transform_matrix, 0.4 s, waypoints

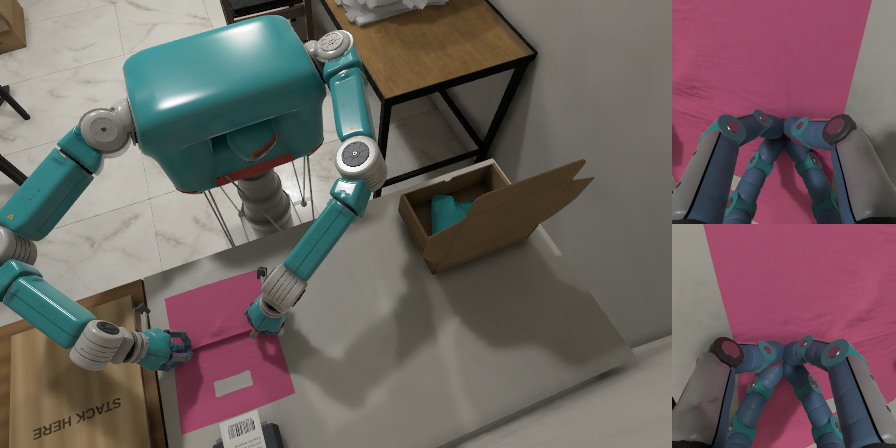R 493 -296 14, 4 42 -90, 75 58 31, 3, tips 0 -9 121, 7 0 120, 0 7 119, -8 0 120. L 507 -124 14, -4 -42 -91, -64 71 -29, 4, tips 0 9 122, 9 0 121, 0 -9 121, -9 0 121. Base. Camera 811 -25 944, -46 16 -88, 39 92 -3
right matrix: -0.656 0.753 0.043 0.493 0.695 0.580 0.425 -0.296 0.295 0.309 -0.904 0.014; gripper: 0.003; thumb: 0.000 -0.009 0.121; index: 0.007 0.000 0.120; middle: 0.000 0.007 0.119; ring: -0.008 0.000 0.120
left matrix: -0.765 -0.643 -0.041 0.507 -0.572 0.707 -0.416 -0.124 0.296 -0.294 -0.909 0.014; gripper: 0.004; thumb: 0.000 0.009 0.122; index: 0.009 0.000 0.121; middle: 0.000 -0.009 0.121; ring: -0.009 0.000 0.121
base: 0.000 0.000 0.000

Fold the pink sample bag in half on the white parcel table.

right matrix: -0.655 0.754 0.043 0.492 0.696 0.580 0.423 -0.301 0.294 0.307 -0.905 0.011; gripper: 0.000; thumb: 0.000 0.001 0.115; index: -0.006 0.000 0.111; middle: 0.000 -0.006 0.112; ring: 0.005 0.000 0.112
left matrix: -0.764 -0.643 -0.041 0.507 -0.573 0.707 -0.414 -0.119 0.295 -0.293 -0.910 0.011; gripper: 0.000; thumb: 0.000 0.004 0.120; index: 0.002 0.000 0.118; middle: 0.000 -0.001 0.117; ring: -0.002 0.000 0.118
